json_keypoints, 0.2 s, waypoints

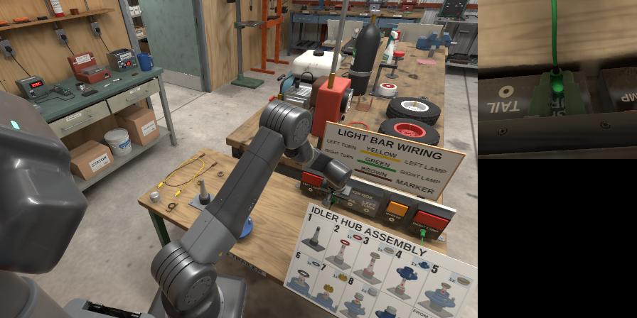R 588 -423 54, 34 -13 -93, 36 93 0, 12. Base. Camera -213 -215 852, 77 19 -61, 20 -98 -4
{"arm": {"points": [546.4, -407.5, 165.4, 582.0, -437.6, 53.8, 593.3, -408.2, 53.9]}, "base": [0.0, 0.0, 0.000]}

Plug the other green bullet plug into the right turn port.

{"arm": {"points": [545.2, -407.1, 166.1, 578.0, -445.8, 54.5, 595.9, -398.6, 54.8]}, "base": [-0.2, -0.6, 0.000]}
